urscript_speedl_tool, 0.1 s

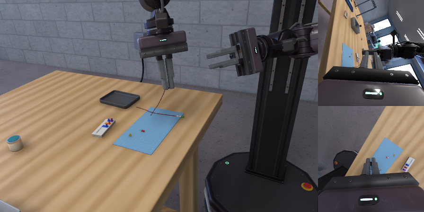R 5 252 573, 9 96 -25, -98 4 -19, 4. L 119 204 590, -92 3 -39, -18 -91 36, 14. Camera 390, -3 48 88, 100 7 0

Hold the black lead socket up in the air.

speedl(in_tool([0.077, -0.041, -0.137, 0.15, 0.37, -0.41]), a=5) # right
rq_move(255) # right
speedl(in_tool([-0.030, 0.017, 0.060, 0.00, 0.00, 0.00]), a=5) # left
rq_move(222) # left
